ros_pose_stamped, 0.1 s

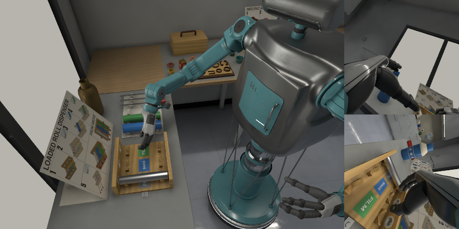R 580 -140 904, 49 -9 -87, 25 97 4, 54, tips 15 13 125, 21 81 126, 4 81 125. L 268 320 1063, 61 -79 -7, -73 -53 -43, 96, tips 15 12 123, 21 -106 124, 4 -106 125. Base. Camera 650 472 1660, -24 -66 -71, -93 37 -4
right_pose: {position: {x: 0.5799, y: -0.1399, z: 0.9037}, orientation: {x: 0.128, y: 0.958, z: -0.013, w: 0.255}}
right_gripper: {position: 0.0536}
right_thumb: {thumb_x: 0.0151, thumb_y: 0.0126, thumb_z: 0.1246}
right_index: {index_x: 0.0208, index_y: 0.0811, index_z: 0.1258}
right_middle: {middle_x: 0.0039, middle_y: 0.0813, middle_z: 0.1251}
left_pose: {position: {x: 0.2678, y: 0.3204, z: 1.0628}, orientation: {x: 0.571, y: -0.456, z: 0.664, w: 0.158}}
left_gripper: {position: 0.0960}
left_thumb: {thumb_x: 0.0151, thumb_y: 0.0119, thumb_z: 0.1231}
left_index: {index_x: 0.0212, index_y: -0.1056, index_z: 0.1243}
left_middle: {middle_x: 0.0041, middle_y: -0.1061, middle_z: 0.1253}
base: {forward: 0.0000, left: 0.0000, turn_left: 0.000}

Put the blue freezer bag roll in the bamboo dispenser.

right_pose: {position: {x: 0.5633, y: -0.1960, z: 0.9027}, orientation: {x: 0.123, y: 0.959, z: -0.031, w: 0.253}}
right_gripper: {position: 0.0539}
right_thumb: {thumb_x: 0.0152, thumb_y: 0.0128, thumb_z: 0.1245}
right_index: {index_x: 0.0207, index_y: 0.0814, index_z: 0.1258}
right_middle: {middle_x: 0.0040, middle_y: 0.0817, middle_z: 0.1251}
left_pose: {position: {x: 0.2678, y: 0.3203, z: 1.0628}, orientation: {x: 0.571, y: -0.456, z: 0.664, w: 0.158}}
